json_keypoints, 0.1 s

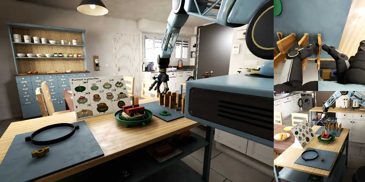R 805 -363 111, 4 0 -100, 100 -8 4, 17, tips 0 -21 176, 30 125 157, 0 18 179, -30 121 160. Camera 8 475 360, 79 -58 -19, -59 -81 -2
{"arm": {"points": [800.4, -363.0, 230.5, 787.2, -361.6, 109.9, 823.6, -364.5, 111.4], "thumb": [0.0, -21.4, 176.0], "index": [30.3, 124.6, 157.0], "middle": [0.0, 18.5, 178.5], "ring": [-30.3, 120.9, 160.4]}}

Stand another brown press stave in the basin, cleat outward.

{"arm": {"points": [800.4, -362.8, 227.1, 792.2, -361.9, 106.7, 819.0, -364.0, 107.8], "thumb": [0.0, -16.4, 176.0], "index": [30.3, 124.2, 157.5], "middle": [0.0, 12.5, 178.5], "ring": [-30.3, 124.7, 156.6]}}
